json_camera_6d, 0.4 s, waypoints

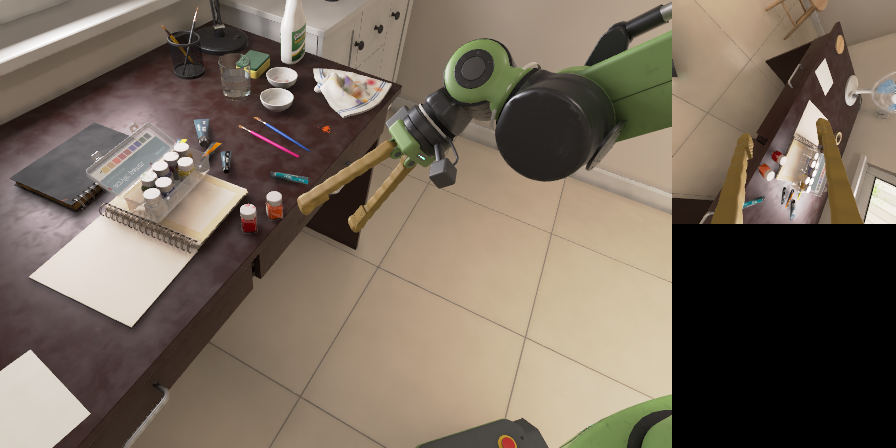R -4 -15 604, -69 59 41, -63 -22 -75, 96. Camera 630, 9 -67 -74
{"arm": {"position": [-0.004, -0.015, 0.604], "rotation": [0.354, 0.773, -0.526, -0.628, -0.220, -0.746], "gripper": 0.096}}

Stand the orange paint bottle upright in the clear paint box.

{"arm": {"position": [-0.053, -0.048, 0.700], "rotation": [0.511, 0.852, -0.114, -0.614, 0.269, -0.742], "gripper": 0.054}}
